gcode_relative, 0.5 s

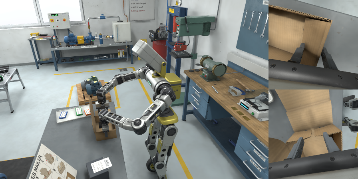R 489 -109 84, 1 0 -100, -100 2 -1, 55. L 492 102 54, 0 -23 -97, 1 97 -23, 47. Base. Camera 517 1270 1007, -19 -87 -46, -97 23 -3

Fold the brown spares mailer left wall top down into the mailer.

T1 G91 G1 X0.0 Y0.0 Z0.0 A0.0 B0.0 C0.0 S56.5
T2 G91 G1 X0.9 Y9.0 Z-24.4 A12.0 B-11.7 C0.0 S28.0
